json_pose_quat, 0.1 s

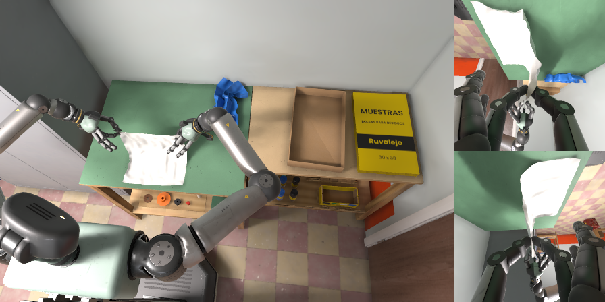R 578 -131 1029, 5 69 -72, -100 4 -3, 0, tips 0 -5 146, 23 79 145, 0 9 148, -23 79 144. L 585 140 1026, 1 -69 -72, 100 -2 4, 0, tips 0 8 146, 23 -79 145, 0 -7 149, -23 -79 144. Base. Camera 1 -467 2150, 42 10 -90, 10 -99 -6
{"right": {"position": [0.578, -0.131, 1.029], "rotation": [0.280, -0.647, 0.664, 0.249], "gripper": 0.000, "thumb": [0.000, -0.005, 0.146], "index": [0.023, 0.079, 0.145], "middle": [0.000, 0.009, 0.148], "ring": [-0.023, 0.079, 0.144]}, "left": {"position": [0.585, 0.140, 1.026], "rotation": [0.273, 0.668, 0.644, -0.255], "gripper": 0.000, "thumb": [0.000, 0.008, 0.146], "index": [0.023, -0.079, 0.145], "middle": [0.000, -0.007, 0.149], "ring": [-0.023, -0.079, 0.144]}, "base": [0.000, 0.000, 0.000]}

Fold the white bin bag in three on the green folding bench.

{"right": {"position": [0.550, -0.130, 1.047], "rotation": [0.278, -0.644, 0.664, 0.259], "gripper": 0.001, "thumb": [0.000, 0.004, 0.142], "index": [0.023, 0.078, 0.145], "middle": [0.000, -0.005, 0.142], "ring": [-0.023, 0.078, 0.145]}, "left": {"position": [0.557, 0.142, 1.044], "rotation": [0.269, 0.666, 0.642, -0.267], "thumb": [0.000, -0.002, 0.141], "middle": [0.000, 0.011, 0.139], "ring": [-0.023, -0.078, 0.145]}}
